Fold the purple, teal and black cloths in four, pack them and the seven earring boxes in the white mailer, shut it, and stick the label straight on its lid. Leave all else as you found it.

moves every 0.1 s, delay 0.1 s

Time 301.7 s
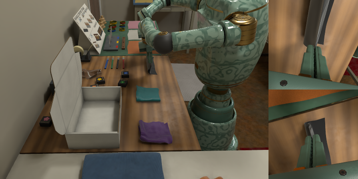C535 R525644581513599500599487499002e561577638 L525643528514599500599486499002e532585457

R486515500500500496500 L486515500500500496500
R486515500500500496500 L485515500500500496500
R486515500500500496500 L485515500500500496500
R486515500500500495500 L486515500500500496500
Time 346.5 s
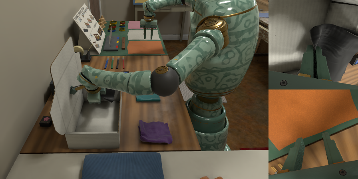C535 R527637606500600500597500478035e592574636 L459647442500585553499447585003e523586384

L500512489503500501500
L500513489502500501500
L501510489
L501507489
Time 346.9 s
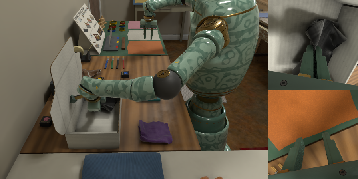C535 R527637606500600500597500478035e592574636 L459652438499583556500444583003e525589383

L500506488
L500506488
L500504489
L501502491
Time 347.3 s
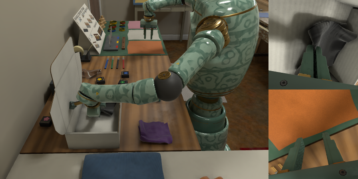C535 R527637606500600500597500478035e592574636 L459655432499583556500444583003e526590383

L501502491
L501502491
L500501491
L500501491
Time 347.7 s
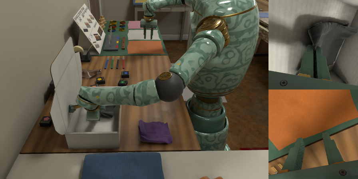C535 R527637606500600500597500478035e592574636 L459656429499583556500444583003e527590382

hold
hold
L500499500
hold
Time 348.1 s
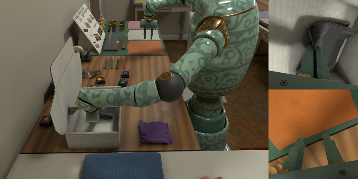C535 R527637606500600500597500478035e592574636 L459657427499583556500444583003e527590382

L500499499
L501500496501500500500
L501500493502500500507
L500500494502500500500
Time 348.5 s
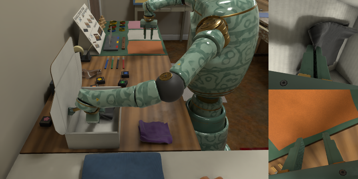C535 R527637606500600500597500478035e592574636 L459657426499582557500443582003e527590382

L500499498501500500511
hold
L501498500499500500500
L501497496495500500500
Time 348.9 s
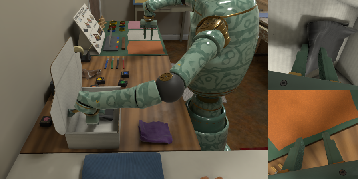C535 R527637606500600500597500478035e592574636 L459656425499582558500442582020e527590382

L500497492490500500500
L500496492488500500500
L501495492488500499504
L500492493485500499500
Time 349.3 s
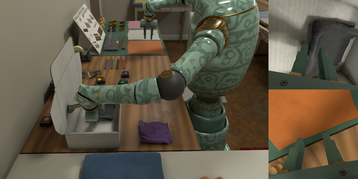C535 R527637606500600500597500478035e592574636 L459655422499589545500455589021e527588381

L500488496482500500500
L501486498481500500500e493486503
L500485497481500500504
L500485497481500500500
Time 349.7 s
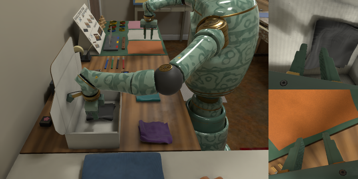C535 R527637606500600500597500478035e592574636 L459650420499598520499480598028e525583382

L501484498483500499504
L503477500489500499500
L506470504496501500504
L507467505
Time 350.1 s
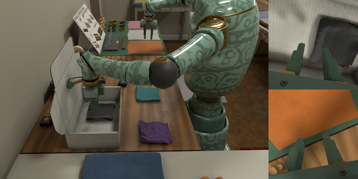C535 R526637606500600500597500478035e592574636 L460641419500600500499500600036e522579384

L507470504
L504481503
hold
hold
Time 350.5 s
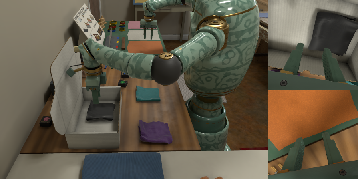C535 R527637606500600500597500478035e592574636 L462631421499600500500500600036e523574382

hold
L518500510500500500503
L535500519500500500505
L541500522
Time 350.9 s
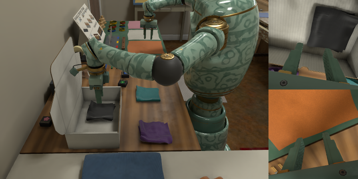C535 R526637606500600500597500478035e592574636 L467631424499600500500500600041e524574381

L541500523
L540501523
L540500523501501499505
L540500523
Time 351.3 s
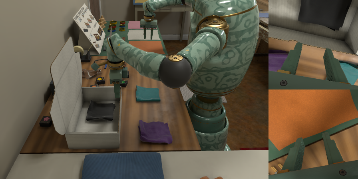C535 R527637606500600500597500478035e592574636 L482631432499600499500501600041e529574377

L540501522
L534507521
L528512521500500499505
L525514521
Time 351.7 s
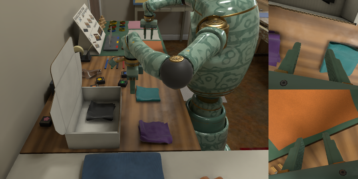C535 R527637606500600500597500478035e592574636 L500634443499600500501500600051e530574377

L524514520
L525514520
L525514519501500500505e488505511
L524514519
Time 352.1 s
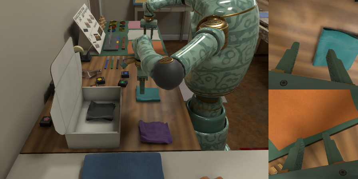C535 R527637606500600500597500478035e592574636 L509639451500600499501501600051e525577381

L522513518
L514508511
L505502504
hold
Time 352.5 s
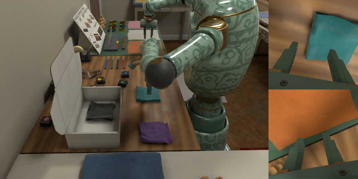C535 R527637606500600500597500478035e592574636 L518645458500600500501500600056e520580386

hold
hold
hold
L502511498500500500496
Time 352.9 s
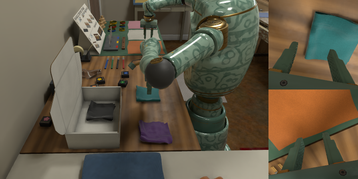C535 R527637606500600500597500478035e592574636 L518645458500600500501500600056e520580386

L503522497501500500492
L503525497
L503523497501500500500
L502517498
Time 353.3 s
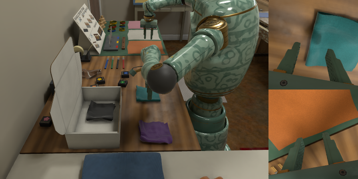C535 R527637606500600500597500478035e592574636 L519654457500600501501499600048e522584385

L501511499
L500509500
L500508500
L500508500
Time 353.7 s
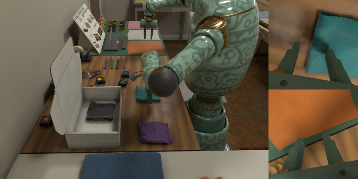C535 R527637606500600500597500478035e592574636 L519659457500600502501498600048e523588385

L501508500
hold
L500502499500500500496
L500502500
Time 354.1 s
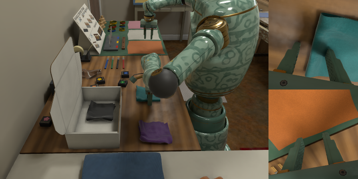C535 R527637606500600500597500478035e592574636 L519661457500600502501498600046e523589386

L500502501500500500496
L500502502
L501502501499500500496
L501502502
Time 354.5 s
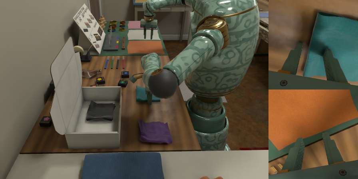C535 R527637606500600500597500478035e592574636 L519661458500600503501497600036e523589386

L500502502499500500496
L500502502
L500502501500500500497
L500502502
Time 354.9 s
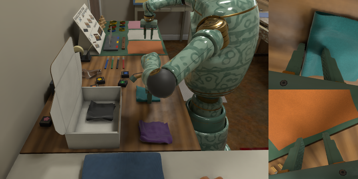C535 R527637606500600500597500478035e592574636 L519661459499600502501498600029e522590387

L501502502499500500496
L501502502
L500502501500500499494
L500502502
